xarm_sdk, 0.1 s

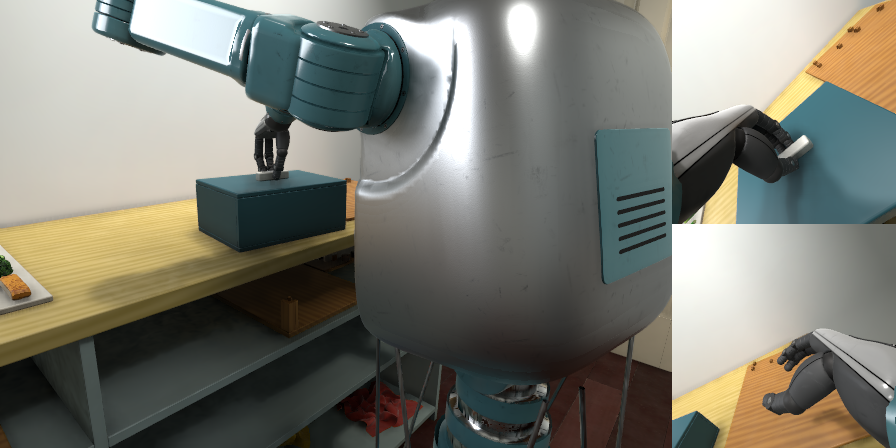R 537 -327 1011, 34 84 -43, 93 -37 0, 48, tips 15 15 124, 24 79 125, 6 78 125. L 520 105 928, 5 -1 -100, -99 -10 -5, 12, tips 15 -33 123, 24 -59 125, 7 -60 124. Base. Camera -301 515 1068, 79 -56 -27, -57 -82 2
right.set_servo_cartesian([536.5, -326.7, 1011.2, -179.9, -64.2, 67.9])
right.set_gripper_position(428)
right.move_thumb(15.4, 15.1, 124.2)
right.move_index(23.9, 78.6, 125.4)
right.move_middle(6.4, 78.3, 125.1)
left.set_servo_cartesian([519.9, 104.8, 927.5, -177.2, -1.1, -84.2])
left.set_gripper_position(103)
left.move_thumb(15.4, -32.9, 123.4)
left.move_index(23.7, -59.3, 125.1)
left.move_middle(6.9, -59.6, 124.2)
base.move(0.0, 0.0, 0.0)

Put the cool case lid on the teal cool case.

right.set_servo_cartesian([536.5, -326.6, 1011.4, -180.0, -64.2, 68.0])
right.set_gripper_position(426)
right.move_thumb(15.7, 14.4, 124.1)
right.move_middle(6.4, 78.5, 125.2)
left.set_servo_cartesian([519.8, 104.8, 927.3, -177.2, -0.9, -84.3])
left.set_gripper_position(117)
left.move_thumb(15.4, -31.8, 123.4)
left.move_index(23.8, -60.8, 125.1)
left.move_middle(7.0, -60.7, 124.2)
base.move(-0.1, 0.1, 0.0)
